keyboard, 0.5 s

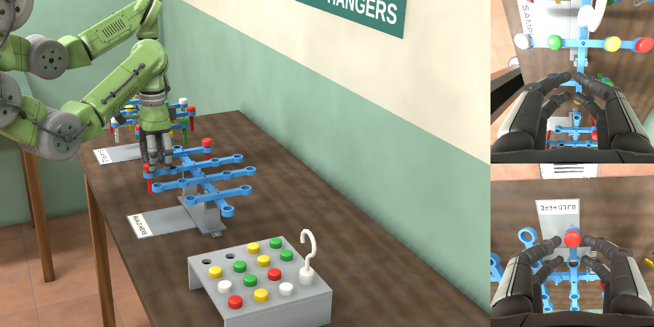R -214 621 1376, 0 100 0, -39 0 92, 31, tips 18 -23 146, 18 24 147, -18 23 146, -18 -23 146. L -265 574 1690, -1 100 0, 92 1 39, 3, tips 18 9 147, 18 -9 147, -18 -10 147, -18 10 147. Base. Camera 1584, 0 41 91, 100 0 0

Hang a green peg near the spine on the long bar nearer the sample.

R> d12 r20 s14 q4 x1 ring 0 -1 0 L> x1
